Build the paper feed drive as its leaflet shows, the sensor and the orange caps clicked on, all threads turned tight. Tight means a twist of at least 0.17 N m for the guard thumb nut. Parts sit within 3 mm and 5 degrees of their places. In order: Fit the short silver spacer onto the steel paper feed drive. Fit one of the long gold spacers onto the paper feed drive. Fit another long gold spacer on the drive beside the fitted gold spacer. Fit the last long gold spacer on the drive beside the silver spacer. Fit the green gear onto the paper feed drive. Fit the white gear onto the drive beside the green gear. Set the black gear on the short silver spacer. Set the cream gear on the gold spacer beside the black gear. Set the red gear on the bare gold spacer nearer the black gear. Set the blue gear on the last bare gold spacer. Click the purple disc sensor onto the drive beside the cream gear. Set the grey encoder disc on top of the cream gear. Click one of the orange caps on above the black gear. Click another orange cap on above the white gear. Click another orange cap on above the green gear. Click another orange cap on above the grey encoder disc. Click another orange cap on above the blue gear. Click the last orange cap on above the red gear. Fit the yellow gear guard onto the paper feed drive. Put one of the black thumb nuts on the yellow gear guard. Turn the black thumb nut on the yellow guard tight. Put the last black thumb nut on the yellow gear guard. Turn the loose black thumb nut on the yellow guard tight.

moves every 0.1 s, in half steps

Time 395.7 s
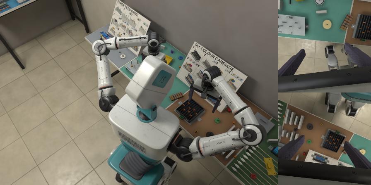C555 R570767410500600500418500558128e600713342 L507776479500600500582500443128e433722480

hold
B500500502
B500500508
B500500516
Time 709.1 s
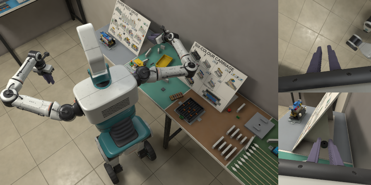C555 R503808594438550560570500572023e564777482 L327807488500600500598500478019e313742414

R461500398500460500500e504524458
R453500399500460500500e501522465
R448502402498462500500e499520474
R444502405498460500500e500512480
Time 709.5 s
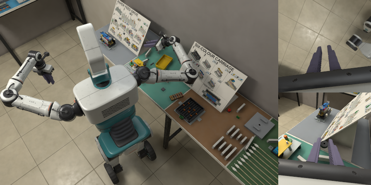C555 R493808572424550541547500588023e564782473 L327807488500600500598500478019e313741414

R438500406500460502500e499510486
R437500409500462502500e498508492
R440502416498466500500e499506496
R448506425498472500500
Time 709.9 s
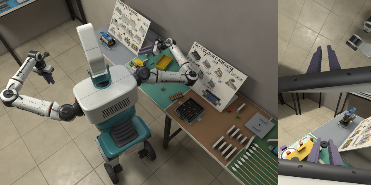C555 R480808553416550519522500598023e564784470 L327807488500600500598500478019e313742414

R463508446500484502500
R478508470500494502500
R491504487
R497502496
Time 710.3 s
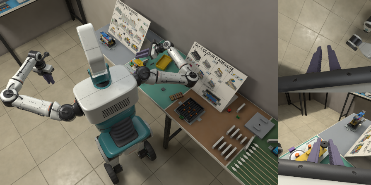C555 R476809547414549515517500598023e564784468 L327807488500600500598500478019e313742414

hold
hold
R500506500
R500514500
R500514500
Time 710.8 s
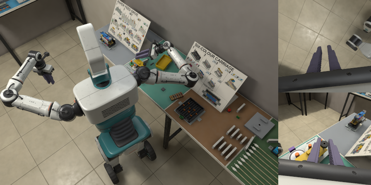C555 R476811546414549515517500599023e564784468 L327807488500600500598500478019e313742414

R500512500
R502512500500500498500
R502510500
R500506500
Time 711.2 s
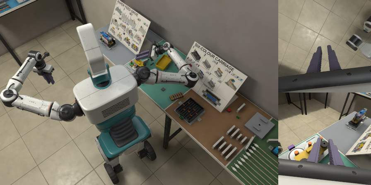C555 R476813546415550515517500598023e564784468 L327807488500600500598500478019e313742414

hold
hold
R500504500
R500506500
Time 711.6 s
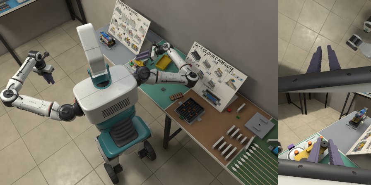C555 R476814546415550515517500598023e564784468 L327807488500600500598500478019e313742414

hold
hold
R500500500500500500510
R500500500500500500507
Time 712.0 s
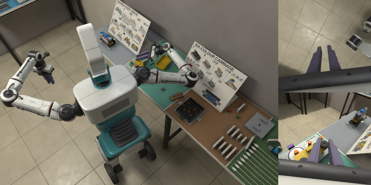C555 R476814546415550515517500598023e564784468 L327807488500600500598500478019e313742414

hold
hold
R500500500500500498500
R502500498498500488500
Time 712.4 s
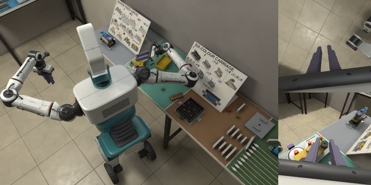C555 R477815546416552515518500598030e564784468 L327807488500600500598500478019e313742414

R504502497495500476500e504474522
R504502497494500469500
R504500499493500467500
R502500500493500465500
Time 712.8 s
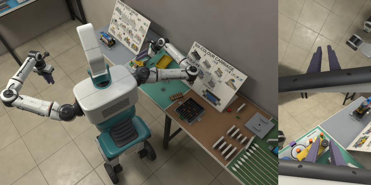C555 R477815546430571512518500598030e565777474 L327807488500600500598500478019e313742414

R502502500493500465500
R500502500495500464500
R500502500495500466500
R500504500493500467500
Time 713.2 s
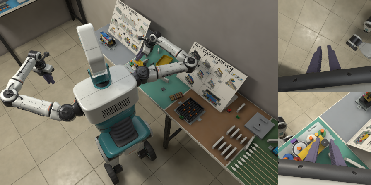C555 R478815546451587509518500598030e563770486 L327807488500600500598500478019e313742414

R500504500493500465500
R502504500493500465500
R502504500493500467500
R502504500493500467500
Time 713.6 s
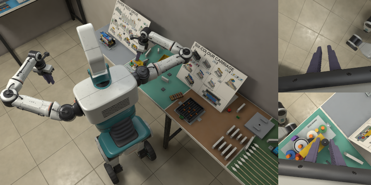C555 R478816546476597504518500598030e557765501 L327807488500600500598500478019e313742415

R502506500495500464500
R502506500495500466500
R502504500496492470500
R502502500498456482500
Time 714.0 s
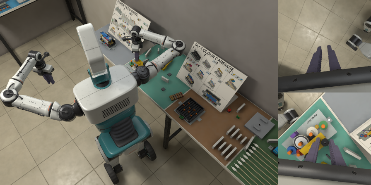C555 R478817546498600501515500599030e547762515 L327807488500600500598500478019e313742414

R502502500499420494500
R500500500500404500500
R500500500500400500500
R500500498500400500500e501496496
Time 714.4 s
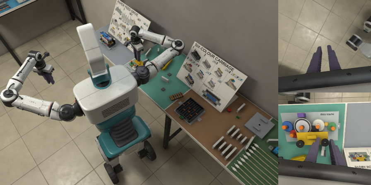C555 R478817546500600500442500581030e546762517 L327807488500600500598500478019e313742414

R500500500500400500500
R500500500500400500500
R500500500500400500500
R500500500500400500500
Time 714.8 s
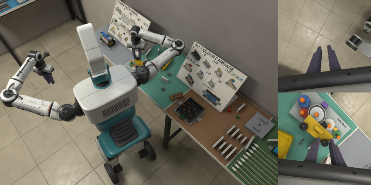C555 R478817546500600500402500518030e546762516 L327807488500600500598500478019e313742414

R500500500500400500500
R500500500500400498500
R500500500502400498500
R500500500500400500500
